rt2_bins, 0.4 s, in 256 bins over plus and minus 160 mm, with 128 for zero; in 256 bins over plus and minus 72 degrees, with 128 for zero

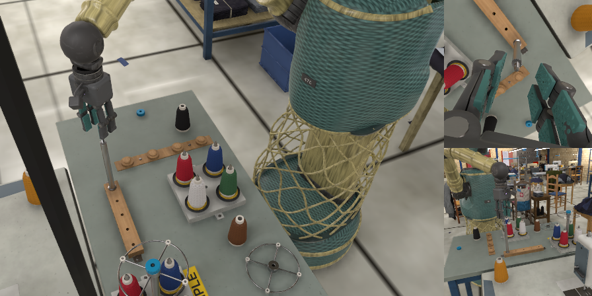R 875 -103 267, 0 0 -100, 36 -93 0, 40. Base. Camera 1147 662 980, -47 -52 -71, -78 62 6

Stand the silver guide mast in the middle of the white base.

0 128 129 90 128 128 128 163 128 128 128
